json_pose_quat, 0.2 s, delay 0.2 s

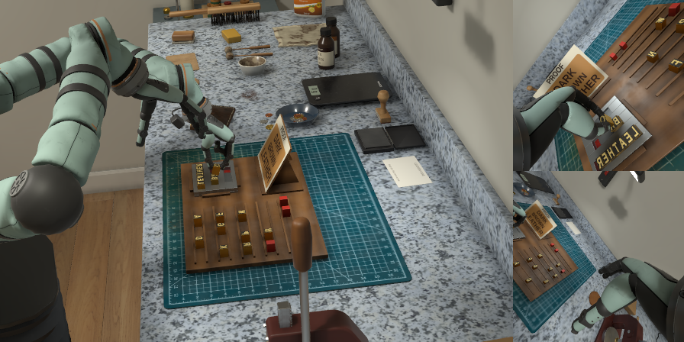R 419 -206 326, 0 0 -100, 100 0 0, 81, tips 13 -10 103, 18 89 104, 3 90 105. L 553 134 68, -20 3 -98, -96 17 20, 4, tips 13 -29 104, 14 -52 105, 6 -38 52. Base. Camera 261 -1457 952, 20 85 -49, 96 -27 -6
{"right": {"position": [0.419, -0.206, 0.326], "rotation": [0.000, -0.706, -0.708, 0.000], "gripper": 0.081, "thumb": [0.013, -0.010, 0.103], "index": [0.018, 0.089, 0.104], "middle": [0.003, 0.090, 0.105]}, "left": {"position": [0.553, 0.134, 0.068], "rotation": [0.066, 0.640, -0.762, -0.076], "gripper": 0.004, "thumb": [0.013, -0.029, 0.104], "index": [0.014, -0.052, 0.105], "middle": [0.006, -0.038, 0.052]}, "base": [0.000, 0.000, 0.000]}

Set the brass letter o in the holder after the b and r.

{"left": {"position": [0.552, 0.154, 0.067], "rotation": [0.069, 0.640, -0.761, -0.082], "gripper": 0.000, "thumb": [0.014, -0.041, 0.100], "index": [0.015, -0.041, 0.101]}}
